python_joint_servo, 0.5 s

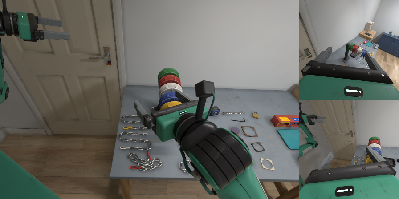R joints 55 43 -8 143 -99 77 27, 429 -141 1335, 57 78 -26, 80 -60 -1, 110. L joints 59 53 -2 132 -106 85 26, 504 279 1397, 84 -47 -27, -49 -87 0, 110. Torso joints 686. Base. Camera 135 -262 1636, 65 33 -69, 49 -87 5
right.servo_j([0.954, 0.753, -0.142, 2.498, -1.735, 1.350, 0.467])
right.gripper.move(0.110)
left.servo_j([1.032, 0.917, -0.040, 2.296, -1.846, 1.489, 0.462])
left.gripper.move(0.110)
torso.move(0.686)
base.move(0.000, 0.000, 0.000)

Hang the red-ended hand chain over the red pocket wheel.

right.servo_j([0.957, 0.752, -0.145, 2.498, -1.737, 1.351, 0.469])
left.servo_j([1.030, 0.918, -0.038, 2.296, -1.845, 1.488, 0.461])
base.move(0.008, -0.080, 0.209)
